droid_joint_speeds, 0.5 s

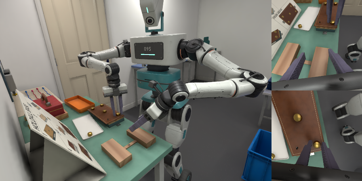R joints 84 29 -96 115 -99 84 -152, 368 -75 868, 0 0 -100, -86 52 0, 31. L joints 42 60 -52 112 -83 58 -44, 433 126 902, 12 -70 -71, -99 -17 0, 76. Torso joints 367. Base. Camera 874 517 1281, -71 -62 -34, -63 77 -7

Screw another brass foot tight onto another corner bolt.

[-0.01, 0.00, 0.01, 0.00, 0.00, 0.01, 0.11, 0.89, 0.00, 0.00, 0.00, 0.00, 0.00, 0.00, 0.00, 0.40, 0.000, 0.000, 0.000, 0.000]
